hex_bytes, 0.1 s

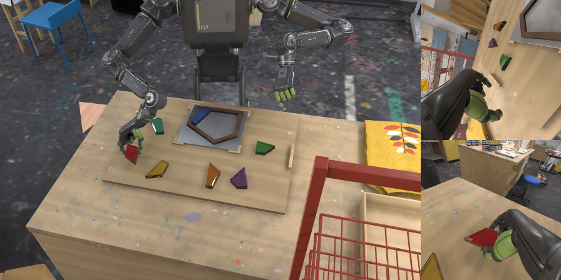R -348 1061 1006, -2 89 -45, -100 0 5, 27, tips 14 17 124, 15 74 125, 6 44 67, -10 40 59, -21 40 53. L 257 968 1150, 38 90 -23, 52 0 85, 40, tips 15 -9 124, 15 -84 125, 6 -43 74, -10 -40 66, -21 -39 60. Base. Camera 1111, -3 71 70, 100 4 0

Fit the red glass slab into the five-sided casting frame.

7D776776485A7FF74ADE68008008008008008008008008008018077F47FD8087F2800800800800800800967800800800800800800800800800800800800800800800800800800
